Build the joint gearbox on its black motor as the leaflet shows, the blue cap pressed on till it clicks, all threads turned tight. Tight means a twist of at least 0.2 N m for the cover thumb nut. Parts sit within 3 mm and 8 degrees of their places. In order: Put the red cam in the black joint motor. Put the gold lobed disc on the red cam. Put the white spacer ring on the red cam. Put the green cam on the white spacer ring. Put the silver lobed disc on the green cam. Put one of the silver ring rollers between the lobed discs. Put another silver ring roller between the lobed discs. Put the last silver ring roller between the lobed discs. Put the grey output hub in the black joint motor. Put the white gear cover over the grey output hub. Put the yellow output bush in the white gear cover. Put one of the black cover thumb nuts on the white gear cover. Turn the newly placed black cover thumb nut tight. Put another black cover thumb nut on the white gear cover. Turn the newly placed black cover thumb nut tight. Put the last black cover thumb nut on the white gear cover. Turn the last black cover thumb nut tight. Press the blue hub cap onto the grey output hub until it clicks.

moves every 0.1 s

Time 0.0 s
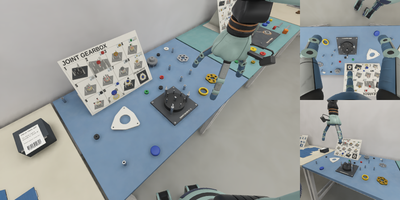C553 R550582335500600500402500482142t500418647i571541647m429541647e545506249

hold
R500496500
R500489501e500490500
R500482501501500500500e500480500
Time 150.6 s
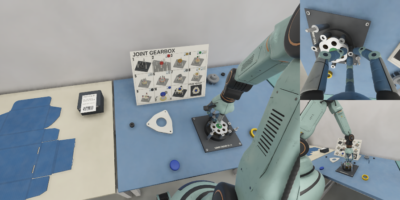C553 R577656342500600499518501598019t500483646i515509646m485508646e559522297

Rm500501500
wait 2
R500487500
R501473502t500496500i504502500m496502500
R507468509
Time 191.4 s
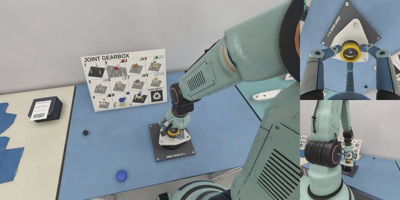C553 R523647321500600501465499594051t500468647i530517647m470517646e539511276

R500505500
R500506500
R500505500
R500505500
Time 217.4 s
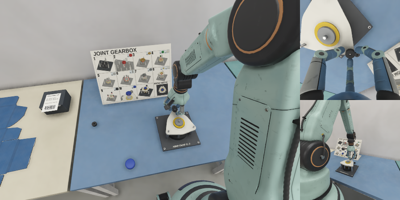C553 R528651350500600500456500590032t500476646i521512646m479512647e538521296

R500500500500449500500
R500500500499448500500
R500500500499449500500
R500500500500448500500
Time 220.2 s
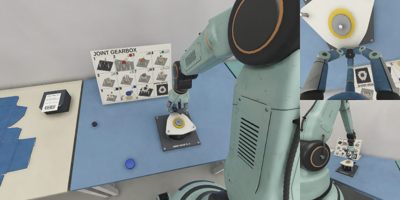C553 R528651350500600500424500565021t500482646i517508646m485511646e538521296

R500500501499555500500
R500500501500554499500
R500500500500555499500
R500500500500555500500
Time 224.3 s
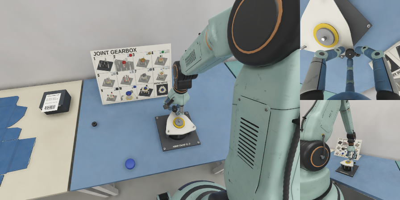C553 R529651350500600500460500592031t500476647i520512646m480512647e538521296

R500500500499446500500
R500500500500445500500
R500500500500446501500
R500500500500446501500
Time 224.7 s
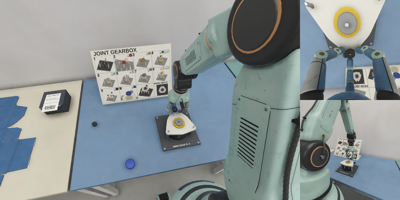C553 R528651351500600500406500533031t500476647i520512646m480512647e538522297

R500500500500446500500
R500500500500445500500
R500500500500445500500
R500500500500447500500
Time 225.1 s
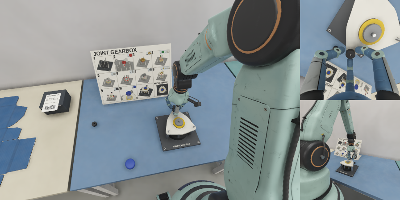C553 R529651350500600500412500453031t500476647i520512646m480512647e538522297

R500500500500446500500
R500500500500445500500
R500500500500446500500
R500500500500449501500t500506500i496498501m505497500
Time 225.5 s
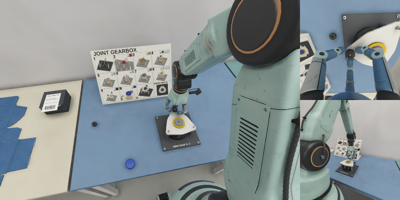C553 R528651351501600500474500404031t500477647i520512646m480512647e538522297

R500500500500468501500
R500500500501489500500t500506500i496498500m505497500
Ri495497499m501500499
R500500500500504500500t500500499i497498499
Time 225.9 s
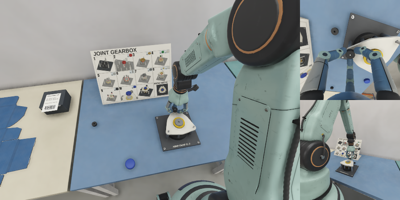C553 R528651351500600501492501400023t500481647i517510647m482510647e538521296

R501500500499524500500t500505498i494497498m507496497
R500500500500544500500t500509496i491495495m511493495
R500500500500553500500i490496495m512492495
R500500500500555500500t500509496i488495494m512491494
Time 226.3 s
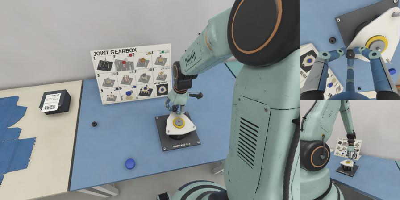C553 R529651350500600500434500425021t500483647i517508647m484511647e538521297

R500500500500555499500t500510496i486496494m513490494
R500500500500555499500m513490493
R500500500500554500500i485496493
R500500500500555500500
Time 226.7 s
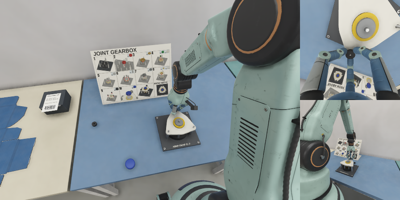C553 R529651350500600500400500498020t500483647i517508647m484510647e538521297

R500500501500554500500m512490493
R500500501500555500500
R500500501500556500500
R500500501500555500500
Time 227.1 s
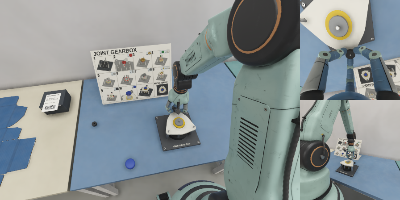C553 R529651350500600500431500572020t500483647i517508647m484510647e538522297

R500500501500555500500
R500500501500554500500t500510495i485497493m512490493
R501500501500554500500
R501500501500554500500
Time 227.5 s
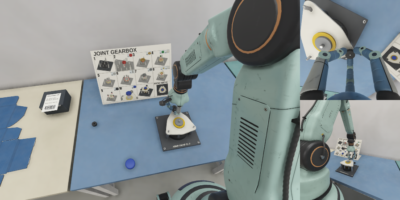C553 R528651350500600500506500600021t500483647i516508647m484510647e538522297

R501500501500554500500
R501500501500554500500
R501500501500555499500
R501500500500554499500
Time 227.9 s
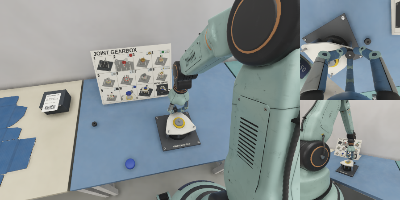C553 R528651350500600500577500564021t500482647i516508646m484509647e538522297

R501500500500554500500
R501500500500555500500
R501500500500554500500
R501500500500554499500
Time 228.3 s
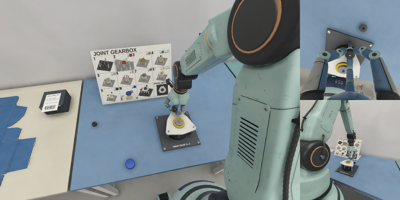C553 R528651351499600500599501487021t500482647i516509646m483509647e538522297

R501500500500555499500
R501500499500555500500i486498494
R501500499500555500500
R501500499500550499500
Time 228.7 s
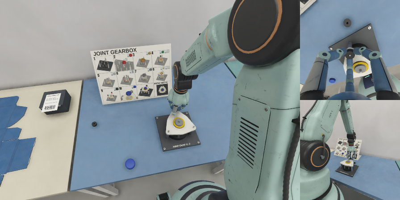C553 R528652351500600500558501419021t500482646i515509646m483509647e538521296

R500500499500531499500
hold
hold
R500500500500500500500
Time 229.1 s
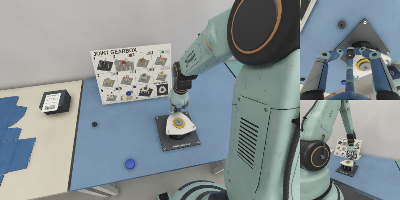C553 R528652350500600501543500410021t500483646i515510646m483509647e538521296

Rt500508496i490497496m510493495
Rt500503499i497499499m504498499
Rt500499500i501500500m499500500
R500500499500499500500t500497500i503502500m497501500
R500500499500495500500t500495500i504503500m496502500
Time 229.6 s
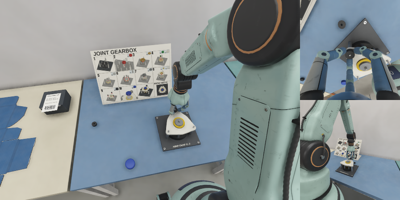C553 R529651350500600501544501410025t500480647i517510646m481510647e538521296

R500500500500477500500
R500500500500458500500i502501500m498501500
R500500500500449500500m500501500
R500500500500445500500t500499500
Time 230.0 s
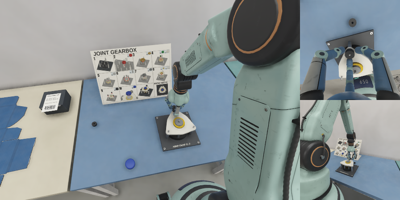C553 R528651350500600501588500453031t500477647i520512646m478511647e538521296

R500500500500445500500i501500500
R500500500500446501500
R500500500500445501500
R500500500500444500500
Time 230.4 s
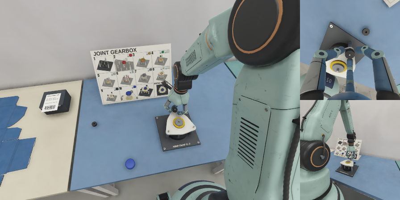C553 R528651350499600500595500532032t500476647i521512647m479512647e538521296

R500500500500446500500
R500500501500445500500
R500500501500445500500
R500500500500446500500
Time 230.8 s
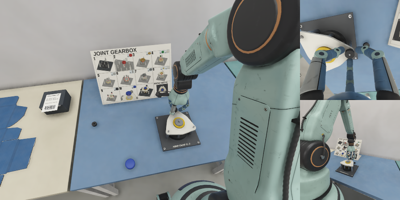C553 R528651350500600500539500592032t500476647i521512647m479512647e538522297

R500500500500446500500
R500500500500446500500
R500500500500446500500
R500500500500445500500
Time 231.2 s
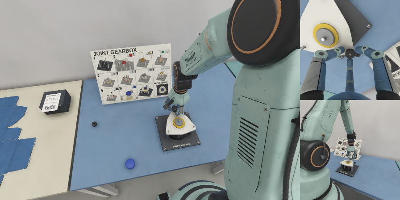C553 R529651350500600500460500592032t500476647i521512647m479512647e538522297

R500500500499446500500
R500500500499446500500
R500500500500445500500
R500500500500446500500
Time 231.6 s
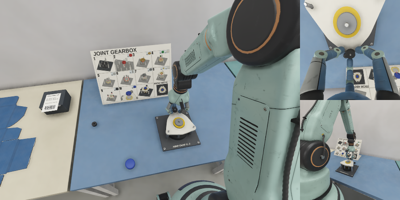C553 R529651350500600500406501533032t500476647i521512647m479512647e538522297

R500500500500445500500
R500500500500446501500
R500500500500446501500
R500500500500445500500
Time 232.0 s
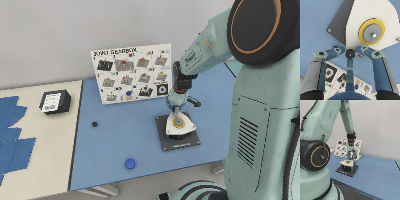C553 R529651350500600500412500453032t500476647i521512647m479512647e538522297

R500500500500446500500
R500500500500446500500
R500500500500445500500
R500500500500449500500t500505500i496498500m506497499
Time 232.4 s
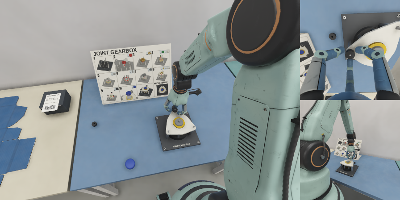C553 R528651350501600500474500404032t500476647i521512647m479512647e538522297

R500500500500468500500
Rt500505500i496498500
Rt500505500i496497500m501500500
R500500500500504500500t500501500i496497500
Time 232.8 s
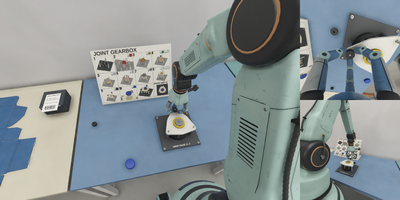C553 R528651350501600500491500400023t500481647i517510647m482510647e538522297

R500500500500521500500t500504498i495497498m506497498
R500500500500540500500t500509496i489494494m513493494
R500500500500550500500t500512494i486493492m515490492
R500500500500552500500t500512494i484493491m515489491
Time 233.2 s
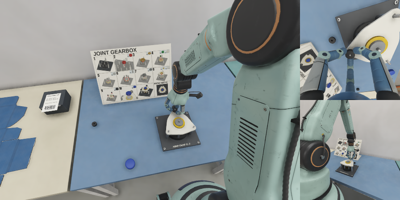C553 R528652350500600500436500423020t500483646i516508646m484510646e538522297

R500500500500551500500t500513493i482493490m516488490
R500500500500550500500t500513493m517488489
R500500500500551499500i482493490
R500500501500551499500m516487490
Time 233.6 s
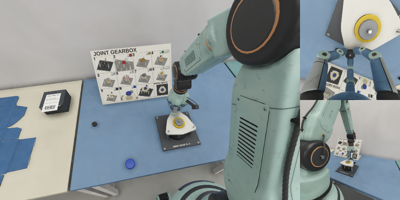C553 R528652350501600500401501489020t500483646i516508646m485510646e538522297

R500500501500552500500
R500500501500551500500
R500500501500551500500
R500500501500551500500
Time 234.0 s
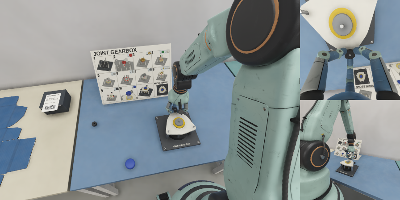C553 R528652350500600499421500561020t500483646i516508646m485509646e538522297

R501500501500551500500
R501500501500551499500
R501500501500551499500i481494490
R501500501500551500500
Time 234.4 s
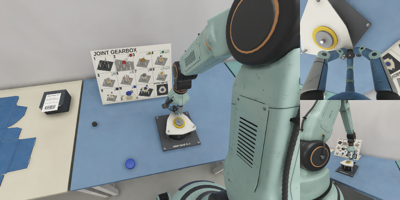C553 R528652350500600499486501599020t500482646i516508646m485509646e538522297

R501500500500550500500
R501500500500551500500
R501500501500552500500
R501500500500550499500
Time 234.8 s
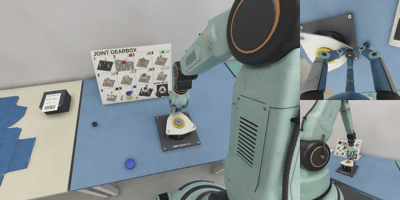C553 R528652350499600500558501581020t500482646i516507646m485510646e538522297

R501500500500543499500
R501500500500537500500i480497490m514486491
R501499501501534500500
R500499501500534500500i478498490m512484491
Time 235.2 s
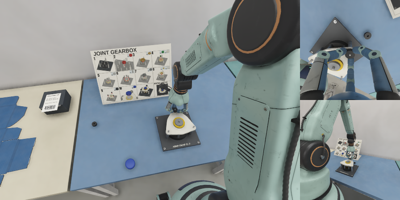C553 R528652350500600500592500539020t500482646i517506646m486511646e538522297

R500500501500534500500
R501500501500533500500i478500490m511483491
R501500500500524500500m511481490
R500500499500515500500i479504491m511479489
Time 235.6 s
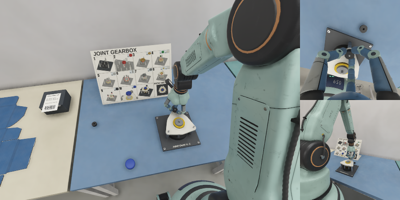C553 R528652351499600500600501499019t500482646i516503645m487513646e538522297

R500500499500512499500t500514493m510477489
R500500500500495500500i479506491m509476489
hold
hold
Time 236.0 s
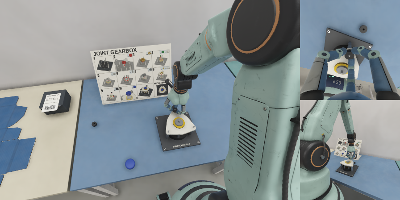C553 R528652351499600500600501502019t500482646i515504645m486513646e538522297

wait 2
Rt500507497i491500496m507489495
Rt500499500i500499500m501500500
Rt500498500i502501500m498501500
Rt500496500i503504500m496501500
R500500500500501500500t500494500i505507500m493501500
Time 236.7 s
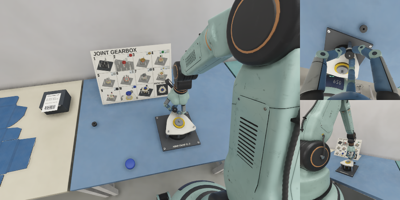C553 R528652351499600500600501501025t500479646i518505645m484515646e538522297

Rt500494500i506508501m492500501
Rt500496500i504506501m494499500
Rm497498500
Ri500502501m498498501
hold
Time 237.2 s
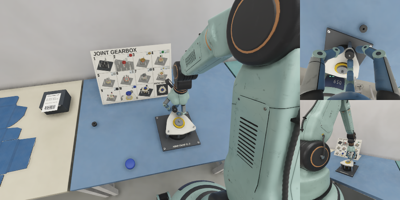C553 R528652351499600500600501501036t500474646i523512646m478513646e538522297

hold
R501489501500495500500t500498500i501501500m498501500
R501479502500488500500m497501500
R501483505500474500500m498501500
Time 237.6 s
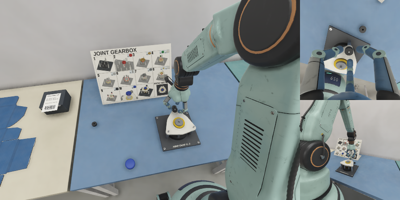C553 R529646352499600500599501514039t500472646i523513647m476514647e539520294

R501493508500460500500i501501500
R502497510500454500500
R502497510500453500500
R502498509500453500500
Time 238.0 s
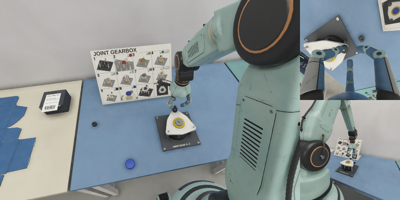C553 R529645355500600500568500574040t500472646i524514647m475514647e539520295

R502498509501453501500
R502498509500453501500
R502498509500452500500
R502498509500453500500
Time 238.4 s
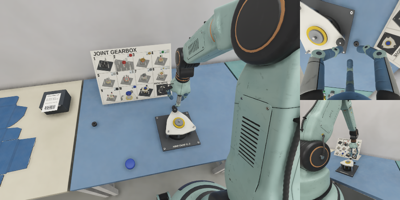C553 R530644359499600500503500600040t500472646i524514647m475514647e539522297

R502497510501453500500
R502497509501453500500
R501498509500453500500
R501501509500453500500
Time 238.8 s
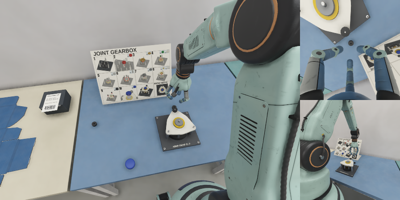C553 R531643363499600500437500577040t500472646i524514647m475514647e540523299

R502506509500455500500
R502517507500464500500
R501529505500473500500
R501534503501485500500
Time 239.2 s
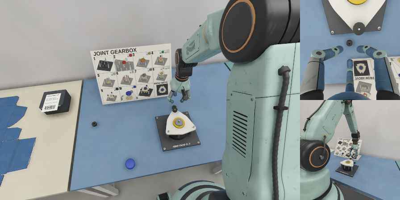C553 R532652366500600499408500539040t500472646i524514647m475514647e539527305

R500535501501493500500
R500531500
R500525500
R500514500
